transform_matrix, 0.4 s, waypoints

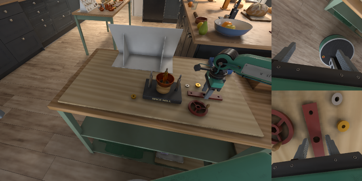R 495 -477 36, 0 -1 -100, 92 -40 1, 46. L 436 419 191, 0 0 -100, 0 -100 0, 110. Base. Camera 132 -17 525, 68 -14 -72, -21 -98 0
right matrix: 0.395 0.918 0.004 0.495 0.918 -0.395 -0.006 -0.477 -0.004 0.005 -1.000 0.036; gripper: 0.046
left matrix: 1.000 0.001 -0.002 0.436 0.001 -1.000 0.001 0.419 -0.002 -0.001 -1.000 0.191; gripper: 0.110
base: 0.000 0.000 0.000

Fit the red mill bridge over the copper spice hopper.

right matrix: 0.407 0.914 0.000 0.493 0.914 -0.407 -0.001 -0.477 -0.001 0.000 -1.000 0.028
left matrix: 1.000 0.001 0.000 0.436 0.001 -1.000 0.000 0.420 0.000 0.000 -1.000 0.191
